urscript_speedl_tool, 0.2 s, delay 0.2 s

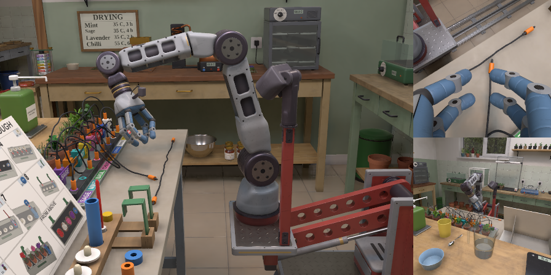R -201 382 1214, 41 84 -35, -57 -6 -82, 22, tips 19 -21 146, 18 18 145, -18 18 146, -18 -18 145. Base. Camera 1295, -1 30 95, 100 2 0

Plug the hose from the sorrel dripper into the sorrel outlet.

speedl(in_tool([-0.045, 0.014, 0.072, -0.02, 0.33, 0.11]), a=5)
rq_move(203)
set_thumb([0.000, 0.000, 0.000])
set_index([0.000, 0.000, 0.000])
set_middle([0.000, 0.000, 0.000])
set_ring([0.000, 0.000, 0.000])
set_base([0.000, 0.000, 0.00])
